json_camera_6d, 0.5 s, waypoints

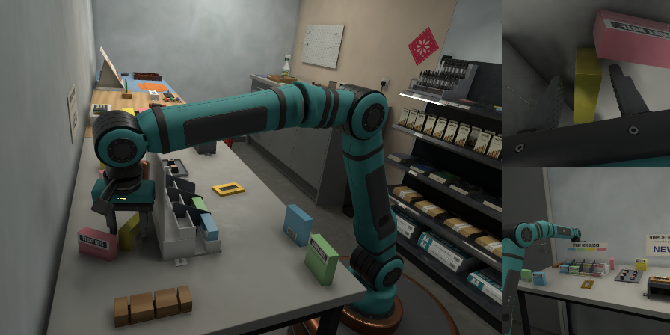R -266 136 682, -13 84 53, -98 -4 -18, 51. Base. Camera 453, 11 -92 -38
{"arm": {"position": [-0.266, 0.136, 0.682], "rotation": [0.127, 0.542, -0.831, -0.983, -0.042, -0.177], "gripper": 0.051}, "base": [0.000, 0.000, 0.000]}

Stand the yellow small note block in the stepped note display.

{"arm": {"position": [-0.266, 0.136, 0.682], "rotation": [0.127, 0.542, -0.831, -0.983, -0.042, -0.177], "gripper": 0.020}, "base": [0.000, 0.000, 0.000]}
